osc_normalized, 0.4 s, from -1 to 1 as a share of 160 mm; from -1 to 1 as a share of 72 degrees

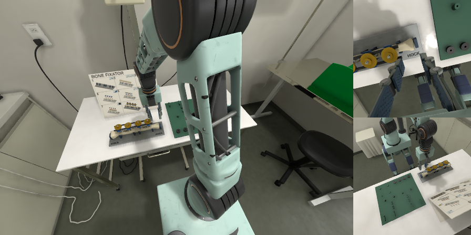R 446 120 917, 0 -1 -100, 0 -100 1, 38. Base. Camera -6 115 1421, 62 -16 -76, -26 -97 0

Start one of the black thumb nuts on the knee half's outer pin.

[-0.156, -0.461, -0.325, 0.010, -0.003, 0.000, 0.45, 0.000, 0.000, 0.000]
